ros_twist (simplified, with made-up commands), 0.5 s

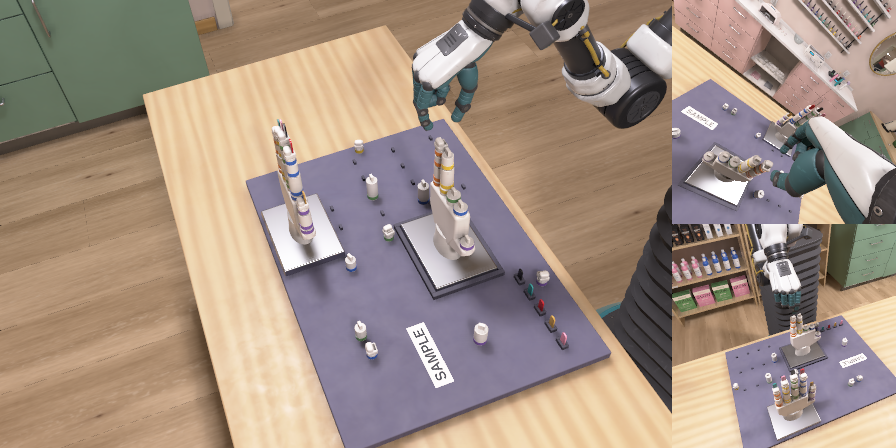R 508 -279 1126, 2 -1 -100, 98 -19 2, 16, tips 15 25 125, 15 68 126, 6 43 73, -10 41 64, -22 40 58. Base. Camera 952 329 1783, -25 -60 -76, -87 48 -9

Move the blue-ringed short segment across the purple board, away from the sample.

twist: {linear: {x: -0.001, y: 0.000, z: 0.010}, angular: {x: 0.01, y: 0.01, z: 0.00}}
gripper: {position: 0.016}
thumb: {thumb_x: 0.000, thumb_y: 0.000, thumb_z: 0.000}
index: {index_x: 0.000, index_y: 0.000, index_z: 0.000}
middle: {middle_x: 0.000, middle_y: 0.000, middle_z: 0.000}
ring: {ring_x: 0.000, ring_y: -0.002, ring_z: 0.002}
little: {little_x: 0.000, little_y: 0.000, little_z: 0.000}
cmd_vel: {linear: {x: 0.000, y: 0.000}, angular: {z: 0.000}}
